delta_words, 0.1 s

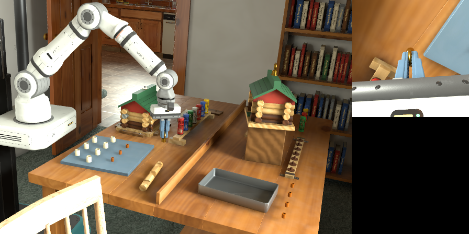R -11 587 1535, 0 100 0, -95 0 -30, 5. Base. Camera 654, 2 32 95, 100 -6 0

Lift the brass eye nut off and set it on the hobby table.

R right 1 down 25 near 3 cw 1 close 5 B500500500
